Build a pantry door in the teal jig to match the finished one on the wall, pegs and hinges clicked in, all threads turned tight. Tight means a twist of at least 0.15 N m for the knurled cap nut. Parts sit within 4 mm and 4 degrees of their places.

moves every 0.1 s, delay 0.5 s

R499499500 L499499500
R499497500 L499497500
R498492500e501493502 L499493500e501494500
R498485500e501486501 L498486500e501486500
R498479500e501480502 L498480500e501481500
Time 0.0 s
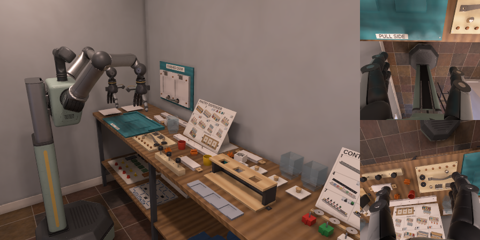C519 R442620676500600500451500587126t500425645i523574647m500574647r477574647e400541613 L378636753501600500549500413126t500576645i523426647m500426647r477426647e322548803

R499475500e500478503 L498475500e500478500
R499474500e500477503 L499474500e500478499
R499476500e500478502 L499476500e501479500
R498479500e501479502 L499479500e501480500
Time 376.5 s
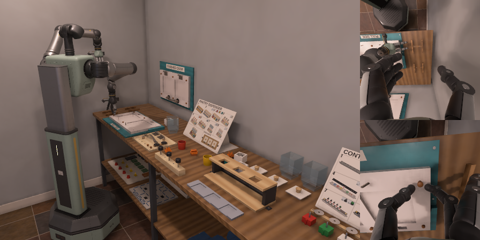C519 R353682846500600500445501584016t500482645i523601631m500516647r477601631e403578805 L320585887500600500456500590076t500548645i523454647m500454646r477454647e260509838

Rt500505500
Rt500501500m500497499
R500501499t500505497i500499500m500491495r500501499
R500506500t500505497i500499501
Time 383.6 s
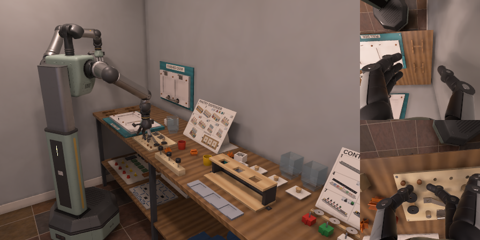C519 R445683688500600500445500584027t500477645i523601631m500521647r477602630e401566649 L320585887500600500456500590076t500548645i523454647m500454646r477454647e261509838

hold
hold
hold
Rt500501500i500502498m500498500
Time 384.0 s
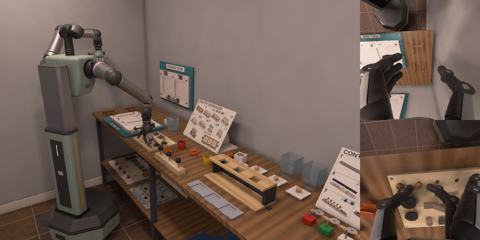C519 R446691689500600500445500584027t500477645i523601631m500521647r477602630e405570650 L320585887500600500456500590076t500548645i523454647m500454646r477454647e261509838

R498500499t500505500m500495500
hold
Rm500495500
Rt500505500m500495500
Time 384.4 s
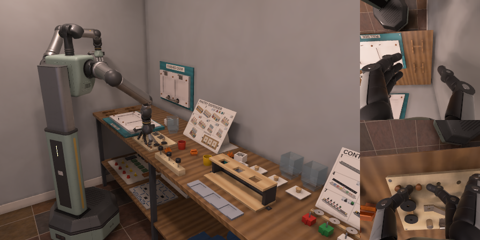C519 R446691689500600500445500584027t500477645i523601631m500521647r477602630e405570650 L320585887500600500456500590076t500548645i523454647m500454646r477454647e261509838

Rt500505500m500495500
Rm500495500
Rt500505500m500495500
Rt500505500m500495500
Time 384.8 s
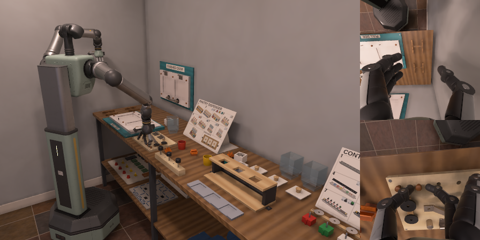C519 R446691689500600500445500584022t500479645i523600631m500518647r477602630e405570650 L320585887500600500456500590076t500548645i523454647m500454646r477454647e261509838

Rt500502499m500496498
Rt500506498i500500499m500491496r500498501
Rt500509496i500497503m500486493r500495504
Ri500494505r500492506
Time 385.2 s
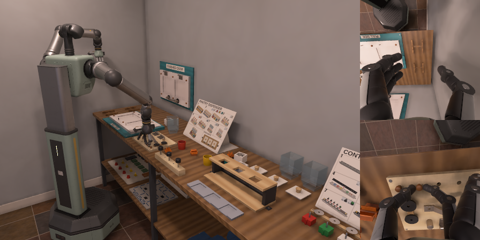C519 R446691689500600500445501584012t500483645i523600632m500513647r477602630e405570650 L320585887500600500456500590076t500548645i523454647m500454646r477454647e261509838

Rt500510496i500494505m500486494r500493505
Ri500494504r500496503
Ri500495503r500499501
Ri500496502
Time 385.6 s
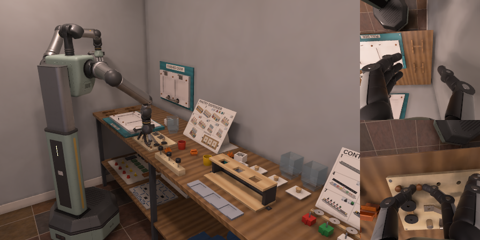C519 R446691689500600500445500584010t500483645i523599632m500511647r477601630e405570650 L320585887500600500456500590076t500548645i523454647m500454646r477454647e261509838

R499498500i500494504r500501499
R499491499i500493504
R499482499
R497473501r500497501
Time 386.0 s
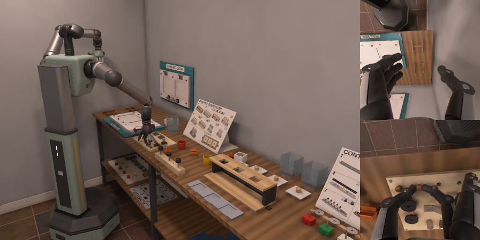C519 R446691689500600500445500584009t500484645i523592638m500511646r477588640e405570650 L320585887500600500456500590076t500548645i523454647m500454646r477454647e261509838

R495471505i500497501r500496502e493488497
R490477516i500497501r500495503e497495499
R485488528i500497501r500494503
R480495539i500497501
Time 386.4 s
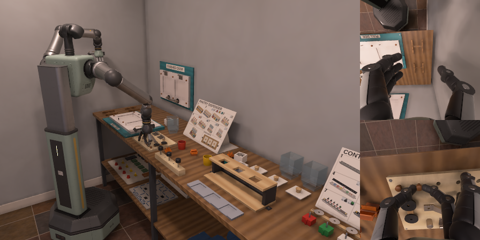C519 R446690689500600500445500584009t500484645i523586641m500511646r477589640e404569650 L320585887500600500456500590076t500548645i523454647m500454646r477454647e261509838

R477497546
R474498548501500501500r500497501e527509515
R474498548e530512518
R474498548e536511524
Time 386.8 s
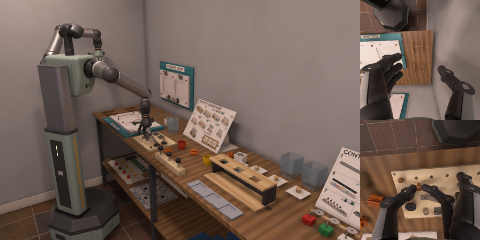C519 R444679692500600500445500584009t500484645i523581644m500511646r477585642e401565649 L320585887500600500456500590076t500548645i523454647m500454646r477454647e261509838

R474498548e540511531
R474498548
R475498548
R475499547
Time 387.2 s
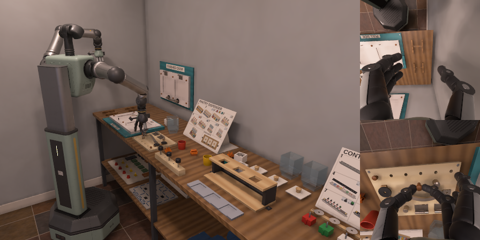C519 R434678714500600501445499584009t500484645i523578645m500511646r477579644e413568656 L320585887500600500456500590076t500548645i523454647m500454646r477454647e261509838

R475499546
R478501540
R482504532501500501500
R488509519
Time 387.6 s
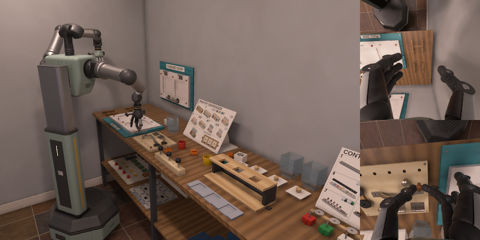C519 R424677733500600501445499584009t500484645i523578645m500511646r477578645e427571667 L320585887500600500456500590076t500548645i523454647m500454646r477454647e261509838

R494511508
R497507502
R499502500500500500500
hold
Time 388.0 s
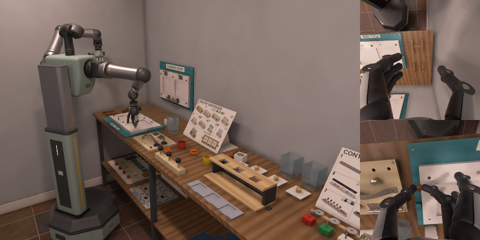C519 R415678753500600501445499584009t500484645i523578645m500511646r477578645e444573693 L320585887500600500456500590076t500548645i523454647m500454646r477454647e261509838

hold
R498502497501500500500
R498504495502500501500
R499503495
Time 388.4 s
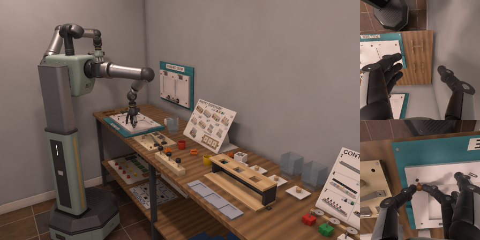C519 R412682758499600501445499584009t500484645i523578645m500511646r477578645e447574703 L320585887500600500456500590076t500548645i523454647m500454646r477454647e260509838

R499501497501500500500
R499502499
R499502500
R499503500
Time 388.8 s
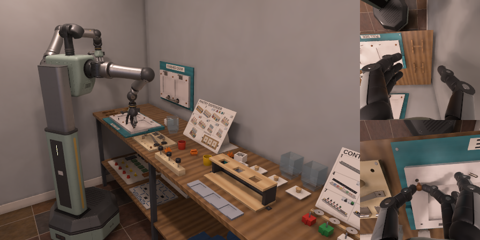C519 R411682758499600502445498584009t500484645i523578645m500511646r477578645e447574702 L320585887500600500456500590076t500548645i523454647m500454646r477454647e261509838

R499503500
hold
hold
hold
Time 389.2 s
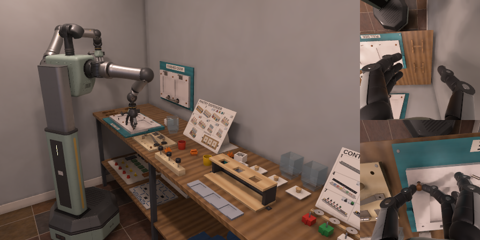C519 R411684757499600503445496584009t500484645i523578645m500511646r477578645e447574700 L320585887500600500456500590076t500548645i523454647m500454646r477454647e261509838

R499500500
R499501500
R499502499
R498502499
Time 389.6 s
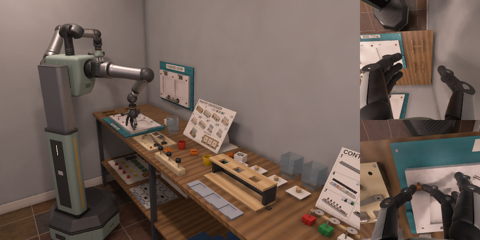C519 R412685757499600503445497584009t500484645i523578645m500511646r477578645e447575701 L320585887500600500456500590076t500548645i523454647m500454646r477454647e261509838

hold
hold
R499500500
hold
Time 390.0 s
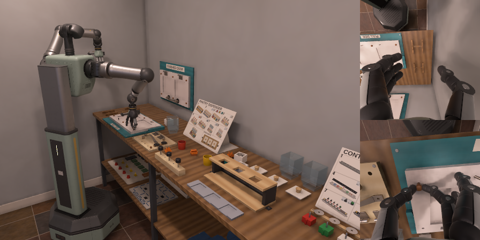C519 R412685757499600503445497584009t500484645i523578645m500511646r477578645e447575701 L320585887500600500456500590076t500548645i523454647m500454646r477454647e261509838

Rt500511496m500484493
R499501500t500514494m500480490
R499502500m500479490
R498503499r500499500
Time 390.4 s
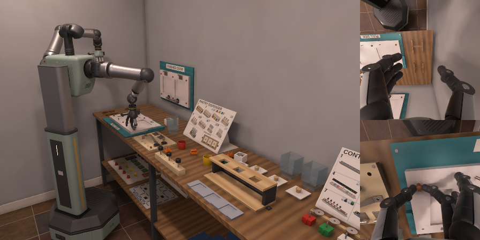C519 R411686757499600503445497584009t500484644i523578645m500511646r477578645e447575701 L320585887500600500456500590076t500548645i523454647m500454646r477454647e261509838

R498503499
hold
hold
Rt500507498m500489496
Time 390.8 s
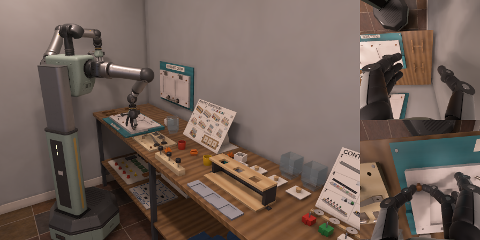C519 R412686757499600503445497584008t500485644i523578645m500511646r477578645e447575701 L320585887500600500456500590076t500548645i523454647m500454646r477454647e261509838

R499500500t500500501m500499500
Rt500499500m500501500
hold
Rt500499499m500500499
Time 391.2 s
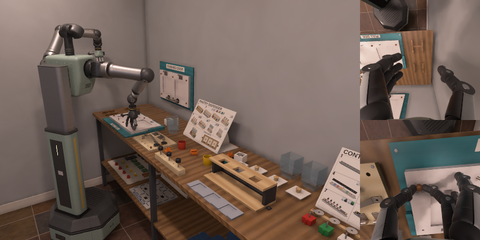C519 R412687757499600503445497584008t500485644i523578645m500511646r477577645e447575702 L320585887500600500456500590076t500548645i523454647m500454646r477454647e261509838

Rt500498500i500502499m500501500r500502499
Rt500495500m500504499
hold
Rt500495501m500502500
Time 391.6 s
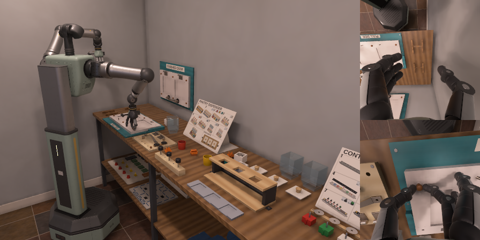C519 R412687757499600503445497584012t500484644i523578645m500513647r477577645e447575702 L320585887500600500456500590076t500548645i523454647m500454646r477454647e261509838

Rt500495501
R499495498
R499486498498500499500
R499485499497500498500t500499500i500509496m500502500r500508496
R499492500t500502500i500513493r500512494
Ri500514492r500517490
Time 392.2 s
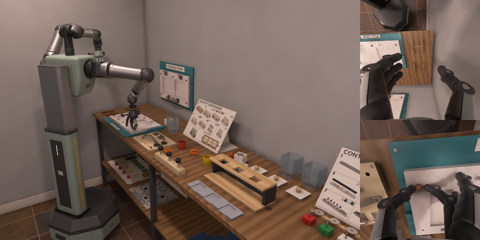C519 R412687757499600503445497584017t500481644i523579644m500516646r477579644e447575702 L320585887500600500456500590076t500548645i523454647m500454646r477454647e261509838

Ri500513491
Ri500511492m500501500r500510493
Rt500502500i500509493m500497500r500508493
Rt500504500m500495500r500506495
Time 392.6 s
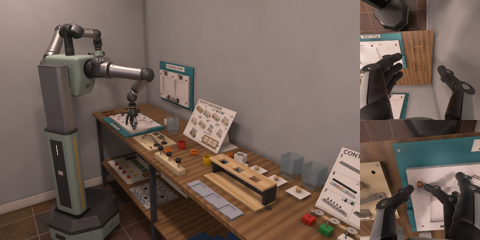C519 R412683757500600501445499584021t500478644i523584642m500517646r477582642e447574703 L320585887500600500456500590076t500548645i523454647m500454646r477454647e261509838

hold
Rt500504500m500495500
Rt500504501m500495500
Rm500495500
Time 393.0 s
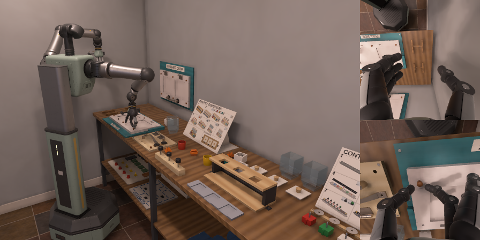C519 R412682757500600500445500584021t500480644i523599632m500518646r477598633e447574703 L320585887500600500456500590076t500548645i523454647m500454646r477454647e261509838

Rt500504500m500495500
Rt500505500m500495500
Rt500505500m500495500
Rt500505500
